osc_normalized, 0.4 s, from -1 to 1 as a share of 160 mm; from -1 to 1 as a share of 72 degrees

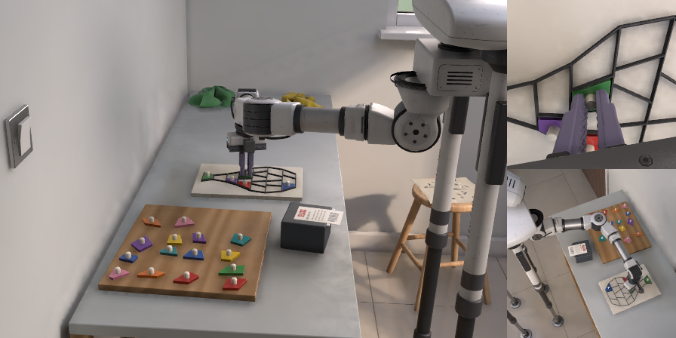R 633 -452 32, 0 0 -100, -97 -26 0, 11. Base. Camera 579 1520 851, 2 -92 -38, -100 -2 2

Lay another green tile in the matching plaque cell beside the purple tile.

[0.000, 0.000, 0.000, 0.000, 0.000, 0.000, 0.62, 0.000, 0.000, 0.000]
